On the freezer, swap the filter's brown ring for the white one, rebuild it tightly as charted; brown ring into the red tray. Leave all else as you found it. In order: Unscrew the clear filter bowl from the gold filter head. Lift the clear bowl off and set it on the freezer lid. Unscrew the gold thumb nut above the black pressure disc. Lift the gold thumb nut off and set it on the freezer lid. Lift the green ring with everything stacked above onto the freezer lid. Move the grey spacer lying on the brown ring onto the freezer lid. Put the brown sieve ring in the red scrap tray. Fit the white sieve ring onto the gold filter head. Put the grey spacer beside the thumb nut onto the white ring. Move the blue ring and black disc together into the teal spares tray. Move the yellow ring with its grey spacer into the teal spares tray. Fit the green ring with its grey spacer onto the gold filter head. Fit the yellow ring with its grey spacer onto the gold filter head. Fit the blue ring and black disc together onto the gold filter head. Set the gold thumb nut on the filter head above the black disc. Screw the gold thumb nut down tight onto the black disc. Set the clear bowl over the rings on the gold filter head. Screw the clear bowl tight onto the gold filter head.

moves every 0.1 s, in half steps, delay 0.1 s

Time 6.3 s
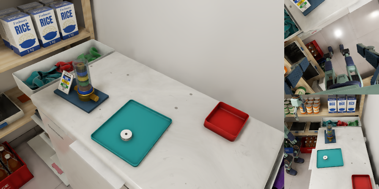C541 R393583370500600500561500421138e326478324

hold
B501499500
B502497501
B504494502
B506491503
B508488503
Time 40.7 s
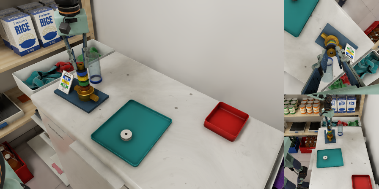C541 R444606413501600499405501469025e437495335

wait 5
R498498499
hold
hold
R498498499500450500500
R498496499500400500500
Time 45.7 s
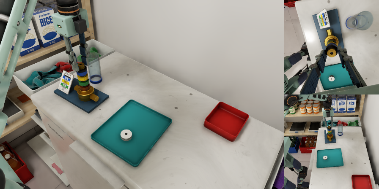C541 R444606412501600500562500578036e465500335

R500500500500618500500
R500500500502618501500
R500498500502616499500e476490497
R500500500500616500500
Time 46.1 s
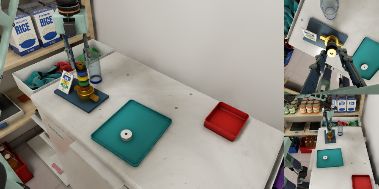C541 R444606412500600500600500502036e457497334

R500500500500618500500
R500500500501618498500
R500498500501616498500
R500500500502618501500
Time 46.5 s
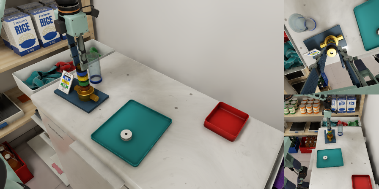C541 R444606412501600499565499424036e452496335

R500500500502618501500
R500500500501616498500
R500500500501618498500
R500500500500618500500
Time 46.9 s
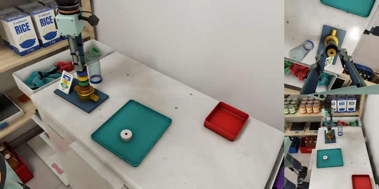C541 R444606412501600499483499401036e445495335

R500500500502590501477
R500500500501546498500
hold
R500500500500500500500
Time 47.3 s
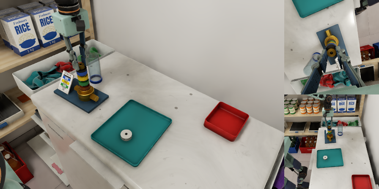C541 R444606412501600499436500423025e441494335

hold
hold
R500500500500474500500
R500500500500426500500
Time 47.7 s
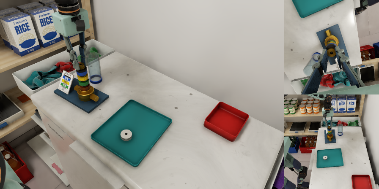C541 R444606412501600499437500422024e441494335

R500500500498394499500
R500500500498386501500
R500500500498382501500e535504500
R500500500498382501500
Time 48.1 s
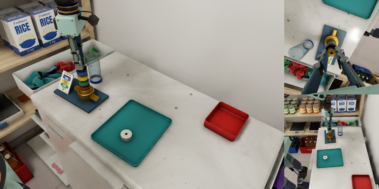C541 R444606412501600500510500400023e445494334

R500500500498384501500
R500500500498382501500
R500500500498382501500
R499500502498382499500
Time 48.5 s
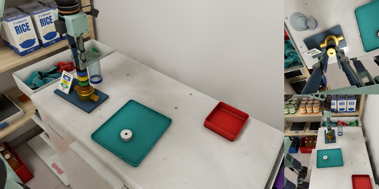C541 R444606412501600500583499444023e452495334

R499500502498382499500
R499500502498384499500
R499500502498384499500e536514504
R499500502498382499500
